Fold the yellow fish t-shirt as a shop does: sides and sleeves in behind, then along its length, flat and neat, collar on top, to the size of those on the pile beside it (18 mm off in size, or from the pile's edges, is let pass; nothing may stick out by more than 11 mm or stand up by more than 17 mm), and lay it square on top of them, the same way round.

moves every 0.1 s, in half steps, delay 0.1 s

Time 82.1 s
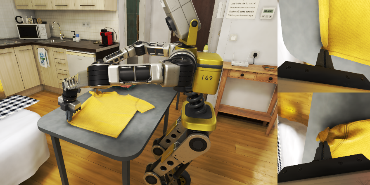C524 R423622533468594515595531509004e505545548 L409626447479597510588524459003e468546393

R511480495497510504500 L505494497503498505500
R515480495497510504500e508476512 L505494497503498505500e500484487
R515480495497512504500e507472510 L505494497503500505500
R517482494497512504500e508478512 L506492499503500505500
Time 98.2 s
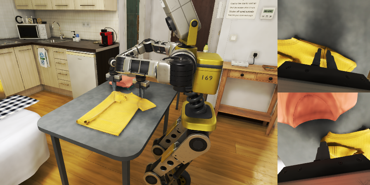C524 R457626550500600500594500465000e522543569 L508626524505599510582502442018e484549453

R502460481 L496466479497498499500
R502474472502502499500 L494474471496496500500
R500486460 L488486463496494502500
R499494440 L482494446496494502500
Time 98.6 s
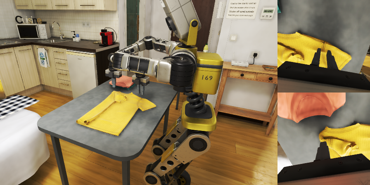C524 R458619545500600501593500464000e521540568 L507619519504600507583501445021e480545449

R499496420 L475498430495492503500
R498498404 L472498418494492501500
R496498399e462494456 L469498413494492501500
R495498402e462492452 L468498415494492501500
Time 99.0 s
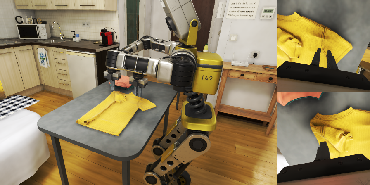C524 R457618527500600501593500464000e514539561 L501619503502600504586500449021e473541435

R495500411e464496451 L472500422494492501500
R494504427 L476504436495494503500
R493510443 L481510449496496502500
R492522454 L484520459
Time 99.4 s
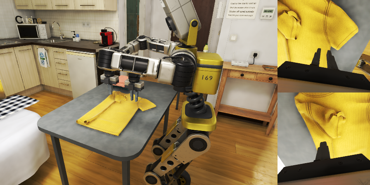C524 R456618509501600501593500464000e507539551 L495619488500600501589500454021e469539423

R491530464 L486528464
R494534474 L490530476
R497532486498500501500 L495530487
R499528494 L497526495
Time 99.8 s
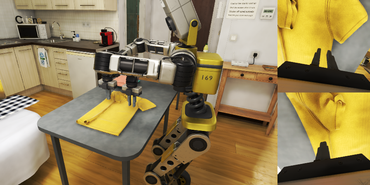C524 R454625502501600501593500464000e504544546 L493625481501600501589500454021e468542419

R499524498 L498524496
R499522498 L499522498
R500518500 L500520500
R500516500 L500518500
